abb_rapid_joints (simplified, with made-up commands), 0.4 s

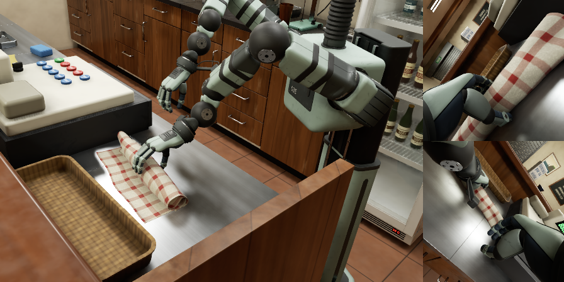R joints 133 37 57 121 47 5 -31, 485 -109 103, 0 1 -100, 91 41 0, 22, tips 13 22 104, 18 56 106, 3 57 105, -10 57 102. L joints 123 -8 37 99 59 27 31, 591 84 27, 35 12 -93, -90 -25 -37, 63, tips 13 -3 104, 18 -79 105, 4 -79 106, -11 -78 103. Torso joints 709. Base. Camera 721 949 632, -28 -81 -51, -96 29 7
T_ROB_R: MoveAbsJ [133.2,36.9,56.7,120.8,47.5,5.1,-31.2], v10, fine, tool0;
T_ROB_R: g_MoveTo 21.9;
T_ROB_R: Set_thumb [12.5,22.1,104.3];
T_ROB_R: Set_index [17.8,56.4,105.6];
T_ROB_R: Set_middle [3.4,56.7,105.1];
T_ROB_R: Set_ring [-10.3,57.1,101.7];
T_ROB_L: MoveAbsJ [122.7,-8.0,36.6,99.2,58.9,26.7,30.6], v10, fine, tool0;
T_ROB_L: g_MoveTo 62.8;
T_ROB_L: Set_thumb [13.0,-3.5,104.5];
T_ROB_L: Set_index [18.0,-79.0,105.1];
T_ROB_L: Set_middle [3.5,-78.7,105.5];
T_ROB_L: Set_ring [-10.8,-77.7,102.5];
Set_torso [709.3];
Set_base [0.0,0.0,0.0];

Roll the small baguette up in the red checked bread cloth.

T_ROB_R: g_MoveTo 22.0;
T_ROB_R: Set_thumb [12.6,21.6,104.2];
T_ROB_R: Set_index [17.7,56.7,105.2];
T_ROB_R: Set_middle [3.2,56.8,105.0];
T_ROB_R: Set_ring [-10.3,57.2,101.6];
T_ROB_L: g_MoveTo 47.4;
T_ROB_L: Set_thumb [13.1,-4.3,104.4];
T_ROB_L: Set_index [18.0,-77.6,105.1];
T_ROB_L: Set_middle [3.5,-72.4,104.5];
T_ROB_L: Set_ring [-10.8,-72.3,102.4];
Set_base [0.2,0.1,0.0];
